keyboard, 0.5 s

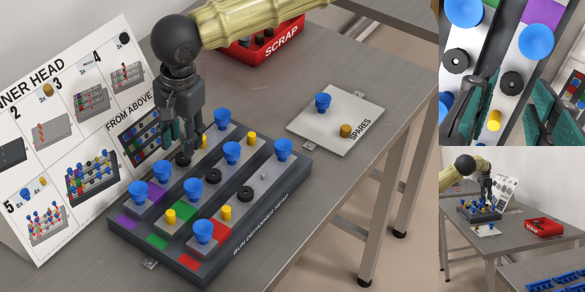R -72 897 928, 0 100 0, -86 0 50, 38. Base. Camera 1871, 0 70 71, 100 0 0

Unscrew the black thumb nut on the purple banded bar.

> f23 w1
